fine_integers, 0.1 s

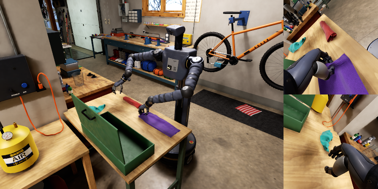R 519 -362 144, 11 -4 -99, 92 -38 11, 37, tips 15 21 124, 21 73 125, 4 73 125, -13 73 122, -27 76 109. L 457 -26 14, 0 4 -100, 0 100 4, 14, tips 16 -39 120, 20 -66 124, 4 -70 124, -12 -70 122, -28 -73 109. Base. Camera 1371 954 926, -59 -66 -46, -74 68 -2
51890,-36214,14352,25326,17019,1037,3716,1509,2081,12426,2113,7283,12541,419,7311,12533,-1280,7335,12154,-2718,7569,10946,45741,-2569,1370,-50,31381,555,1418,1634,-3881,11998,2035,-6587,12362,400,-7010,12389,-1249,-7045,12159,-2765,-7252,10911,0,0,0

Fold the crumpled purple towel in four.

51944,-36198,14345,25327,17017,1028,3744,1529,2137,12430,2109,7289,12539,421,7317,12529,-1277,7343,12152,-2726,7502,10945,45747,-2099,963,-48,31389,724,40,1685,-4516,11852,2028,-5837,12235,400,-6411,12335,-1250,-6438,12159,-2765,-6646,10911,1,0,2
